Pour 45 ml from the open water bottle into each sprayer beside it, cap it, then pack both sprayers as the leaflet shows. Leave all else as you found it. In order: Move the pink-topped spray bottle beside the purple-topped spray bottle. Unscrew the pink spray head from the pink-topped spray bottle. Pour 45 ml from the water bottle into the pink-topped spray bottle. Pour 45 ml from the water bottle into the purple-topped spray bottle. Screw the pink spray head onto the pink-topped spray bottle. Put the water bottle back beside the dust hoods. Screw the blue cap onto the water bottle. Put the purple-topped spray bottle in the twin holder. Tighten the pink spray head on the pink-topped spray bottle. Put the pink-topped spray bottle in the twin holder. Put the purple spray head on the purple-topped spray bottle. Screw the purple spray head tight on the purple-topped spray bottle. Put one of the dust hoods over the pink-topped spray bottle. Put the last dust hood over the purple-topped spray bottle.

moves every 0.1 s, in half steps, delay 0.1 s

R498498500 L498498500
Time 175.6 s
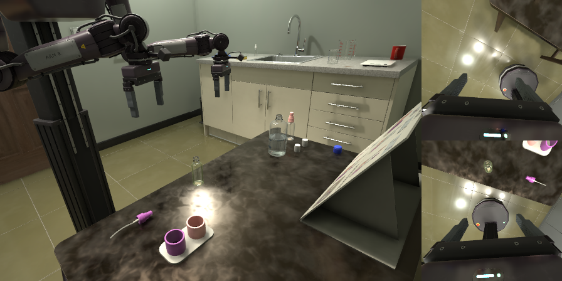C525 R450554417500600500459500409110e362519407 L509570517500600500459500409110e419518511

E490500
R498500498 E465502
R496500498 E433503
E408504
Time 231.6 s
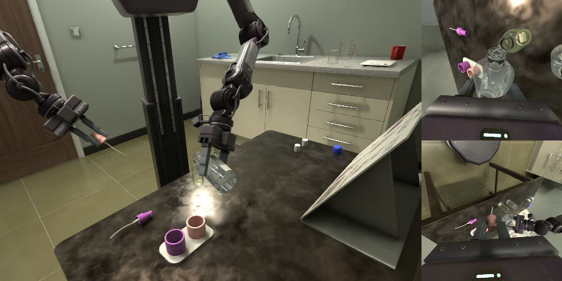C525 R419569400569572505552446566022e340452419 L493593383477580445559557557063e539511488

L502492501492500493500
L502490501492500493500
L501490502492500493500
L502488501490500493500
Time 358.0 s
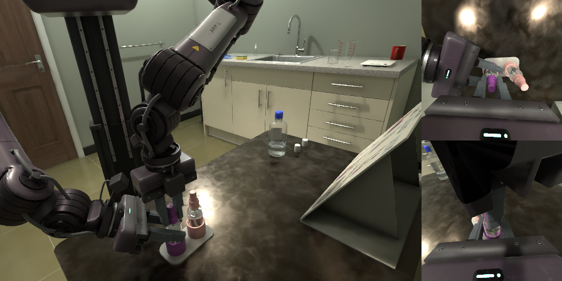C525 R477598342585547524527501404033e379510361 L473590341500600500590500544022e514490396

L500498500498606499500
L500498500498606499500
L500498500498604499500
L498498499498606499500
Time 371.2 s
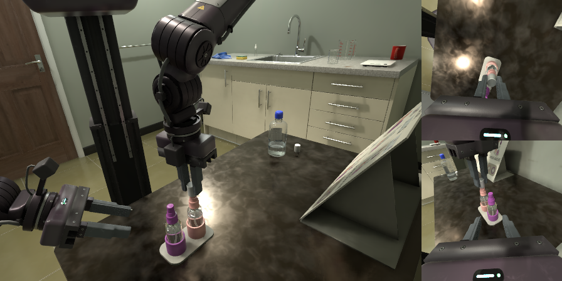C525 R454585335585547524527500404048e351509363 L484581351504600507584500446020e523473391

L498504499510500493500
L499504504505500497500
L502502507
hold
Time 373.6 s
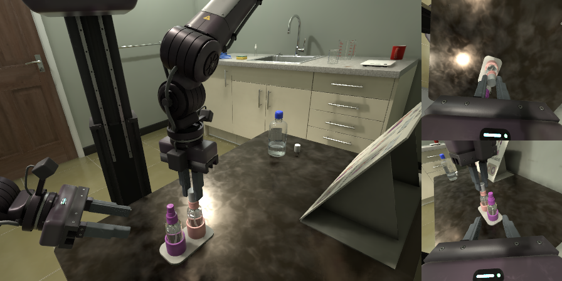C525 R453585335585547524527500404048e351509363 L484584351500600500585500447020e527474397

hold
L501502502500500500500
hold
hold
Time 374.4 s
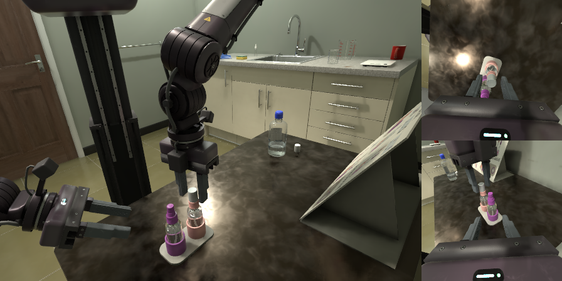C525 R453585335585547524527500404048e351509363 L484584351500600500585500447042e527474397

L499484502
L503472505500502500500
L511464511500508500500
L528470527500520500500
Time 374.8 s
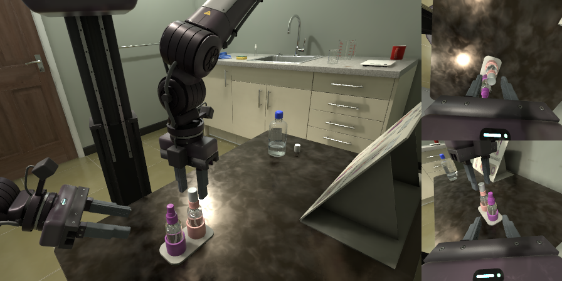C525 R453585335585547524527500404048e351509363 L484580352500600500584500445042e530471398

L546488544500532500500
L564510560500544500500e538474544
L578530572500556500500e537476552
L584540578500558500500
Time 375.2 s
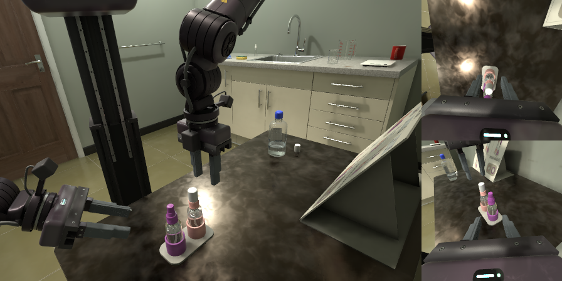C525 R453585335585547524527500404048e351509363 L496579362500600500565500424042e538466408

L588542579500556500500
L588534579500546500500
L588522579500530500500
L592508580
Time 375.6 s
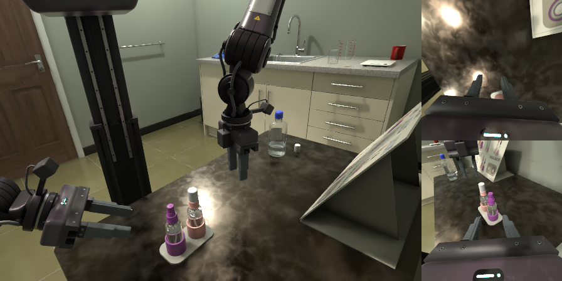C525 R454585335585547524527500404048e351509363 L515588379500600500533500406042e545462423

L594496580500496500500
L594490580500486500500
L594488578500482500500
L592486578500482500500
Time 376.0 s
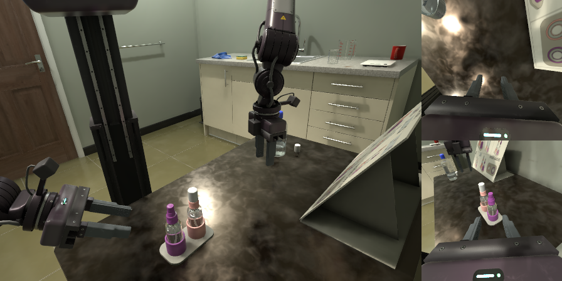C525 R454585335585547524527500404048e351509363 L536587396500600500536500407042e548456442

L592486578500482500500
L592486578501480498500
L594486578501480498500
L590490579500482500500
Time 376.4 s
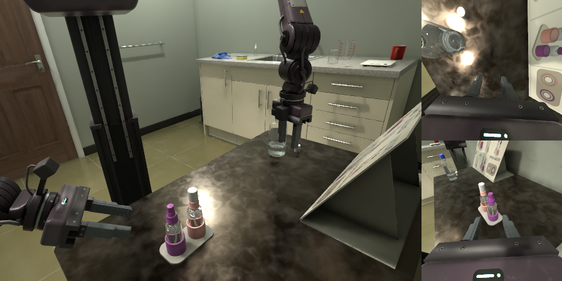C525 R454585335585547524527500404048e351509363 L558584414500600500550500413042e547452455

L584496580500482500500
L569512582500486500500
L548532582501490498500
L526548578501494498500
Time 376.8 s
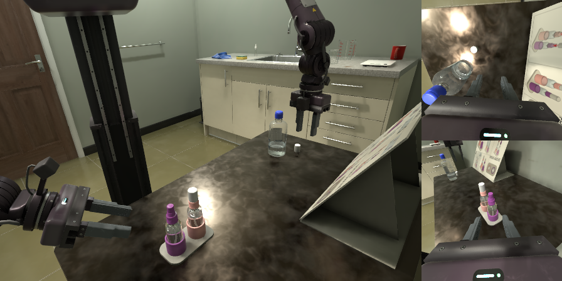C525 R454585335585547524527500404048e351509363 L575586431500600500560500420042e546452458

L509558571
L498552558
L494534538
L495518519
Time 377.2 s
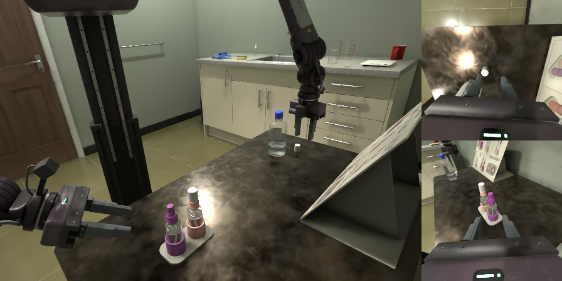C525 R454585335585547524527500404048e351509363 L577598445500600500561500421042e546459454

L498506508
hold
hold
hold
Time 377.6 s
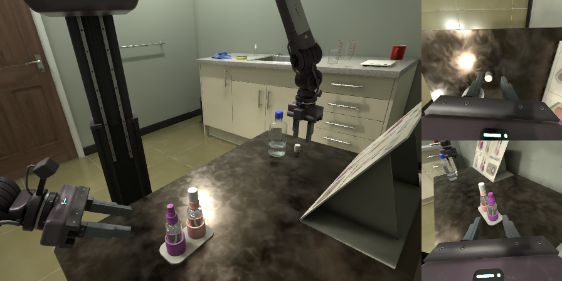C525 R454585335585547524527500404048e351509363 L577599447500600500561500421042e546460454

hold
hold
L496496501
hold
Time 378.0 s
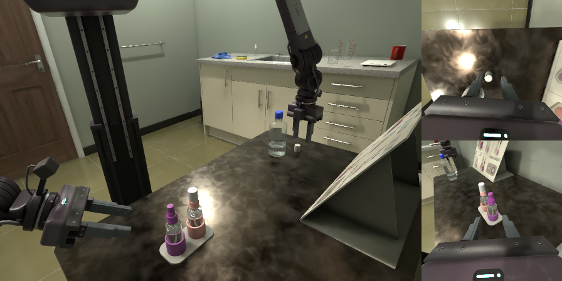C525 R454585335585547524527500404048e351509363 L577599447500600500561500421042e546460454

L496498499
hold
hold
L495504503
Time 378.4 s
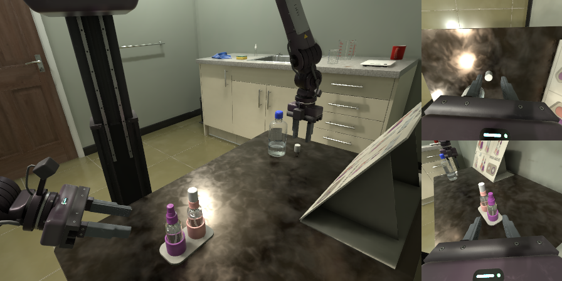C525 R454585335585547524527500404048e351509363 L577599447500600500561500421042e546460454

L493510502
L489522501
L487530501498498499500
L488532499
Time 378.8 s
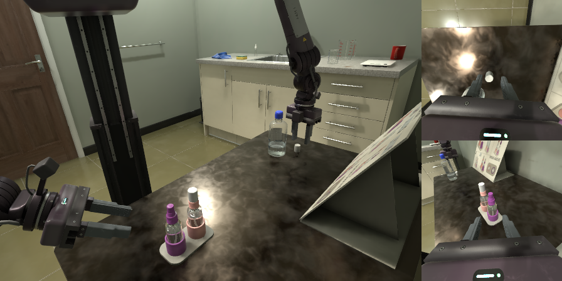C525 R454585335585547524527500404048e351509363 L575603447500600500561500421042e545464452

L492526500500500500500
L494516500
L496508501
hold
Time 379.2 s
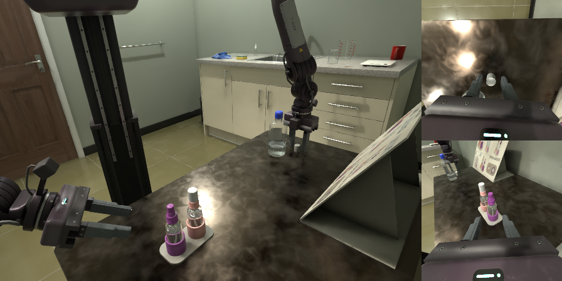C525 R454585335585547524527500404048e351509363 L574609447500600500562500421042e544468449

hold
hold
L498498499500500500470
hold
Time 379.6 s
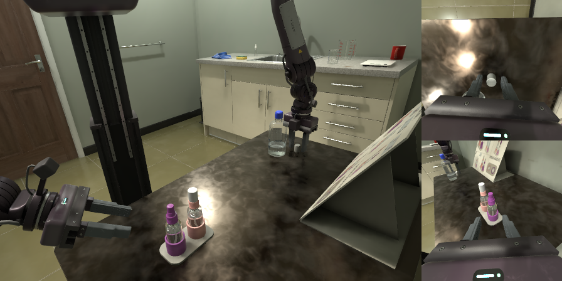C525 R454585335585547524527500404048e351509363 L574609447500600500561500421042e544469449

hold
L498498501
hold
hold
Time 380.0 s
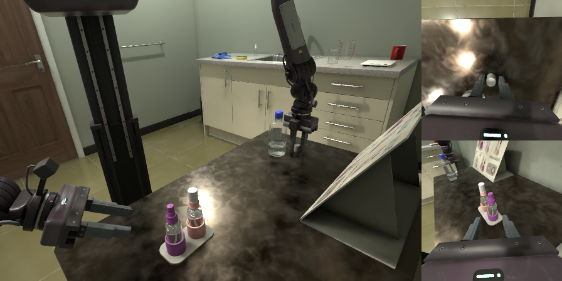C525 R454585335585547524527500404048e351509363 L574609446500600500561500421020e544469449

hold
hold
L499494502
L501488502
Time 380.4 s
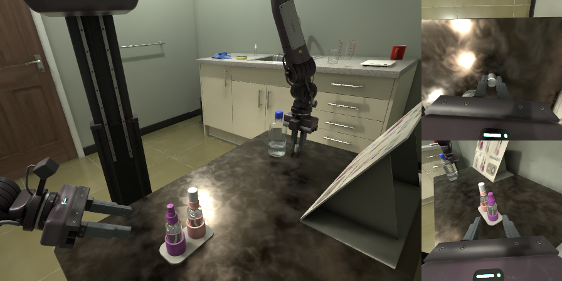C525 R454585335585547524527500404048e351509363 L574609446500600500561500421020e544468449

L505474497500498500500
L508458492500496500500
L510438480500490500500
L510422465500482500500
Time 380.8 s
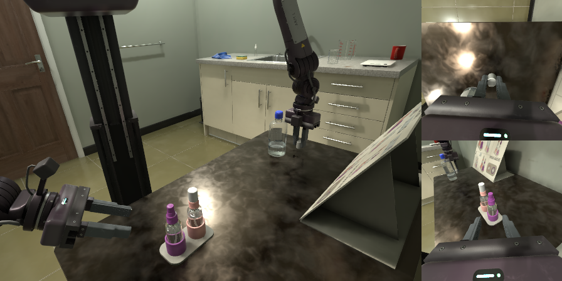C525 R454585335585547524527500404048e351509363 L576602445500600500563500423020e546460453

L504414449500478500500
L491416437500476500500
L471430427500478500500
L447452423500486500500
